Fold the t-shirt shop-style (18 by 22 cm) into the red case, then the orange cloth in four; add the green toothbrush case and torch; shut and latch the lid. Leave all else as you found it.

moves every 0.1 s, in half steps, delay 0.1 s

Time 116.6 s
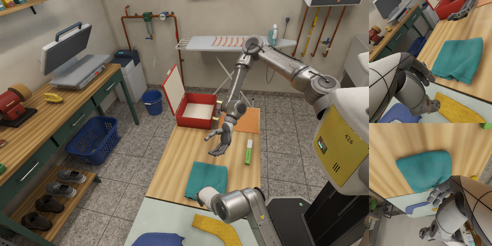C542 R514688408413506452531583453060t512513634i525588635m507589635r489589632e584615504 L510698338500600500558500418039t514477634i525421635m506421635r489421631e569682251

R530534521428578397500
R535528514434572402500
R535522506439566411500
R534514502445558421500
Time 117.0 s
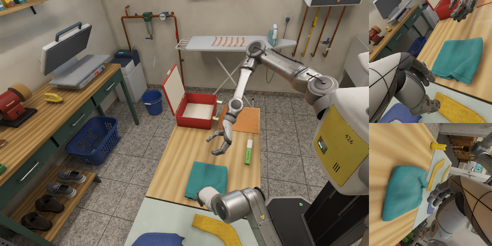C542 R520697414421560487527515405060t512513634i525588635m507589635r489589632e591622509 L510698338500600500558500418039t514477634i525421635m506421635r489421631e569682251

R532508501451552429500
R528504499459544438500
R522500498466536450500
R515498498475528464500
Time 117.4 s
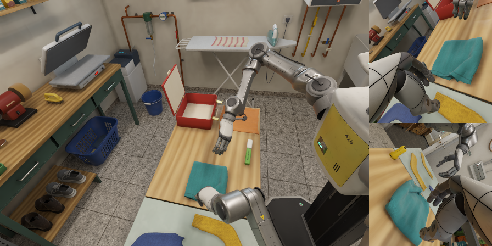C542 R528701415458589483484475405060t512513634i525588635m507589635r489589632e596626512 L510698338500600500558500418039t514477634i525421635m506421635r489421631e569682251

R511498498482518476500
R509498499491510486500
R504498500
R502498499500500500500
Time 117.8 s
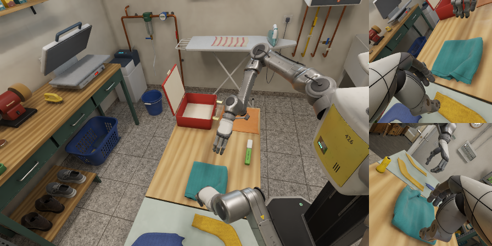C542 R530701414474593476464467413060t512513634i525588635m507589635r489589632e598628513 L510698338500600500558500418039t514477634i525421635m506421635r489421631e569682251

hold
hold
R502498496t501504500i500498500m500498500r500498500 L498498511498504501500t500502500i500498500m500498500r500498500
Ri500499500m500499500r500497500 L493498526497508502500t499505500i500495500m500495500r500494500
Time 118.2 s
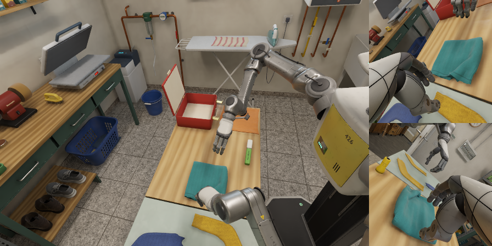C542 R530701414474593475464467413060t512513634i525588635m507589635r489589632e598627513 L510698338500600500558500418039t514477634i525421635m506421635r489421631e569682251

R501500497t501508499i500496500m500498499 L487498544496512500500t499506500i500495500m500495500
R500502496t500501500i500497500m500497500 L484498553496514500500
R500504496t500504500m500498500 L482498558494516502500
R500504496t500498500 L484498560494518502500
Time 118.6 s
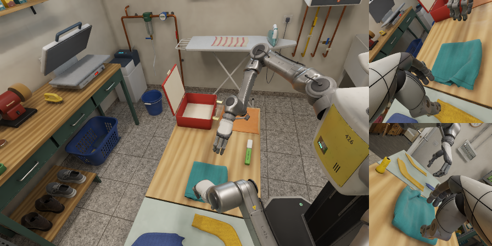C542 R530701414474593475464467413051t513519634i525585635m507586635r489586632e597628513 L507698346500600497551497414050t513483634i525416635m507416635r489415631e563680258

R501502494 L485498559495518503500
R501504494 L487498558495516503500
R502504492 L490500556496516500500
R500506493 L491500557496516500500
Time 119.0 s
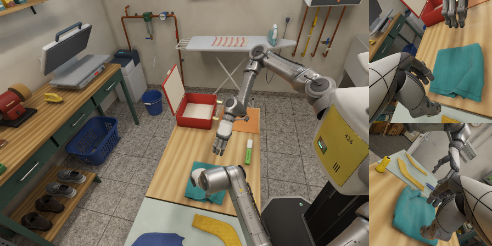C542 R530703413474593476464467413051t513517634i525584635m507585635r489586632e597629513 L503698359498600492539493408051t513483634i525416635m507416635r489415631e554677269

R500506493 L491500557495518503500
R500508493 L493498556495518503500
R502508492 L496498554497516502500
R502508492 L496500554496516500500
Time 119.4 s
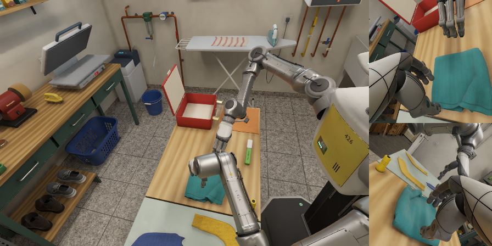C542 R529704412474593475464467413052t513517634i525584635m507585635r489586632e595631512 L501698371496599488527489404051t513483634i525416635m507416635r489415631e548674281

R500506493 L498502553494516502500
R499508491 L498500553495514503500
R501508490 L500504557495514503500
R502510489 L503510562495512503500
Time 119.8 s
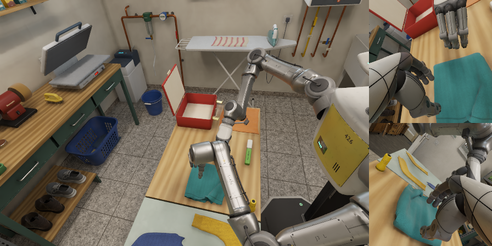C542 R529707410474593475464467413052t513517634i525584635m507585635r489586632e594634512 L500699383494599484516485402051t513483634i525416635m507416635r489415631e543670292

R502512489 L506514565496512505500
R502512489 L506518565496512505500
R500512488 L506524562495510503500
R501516490 L507528560495510503500
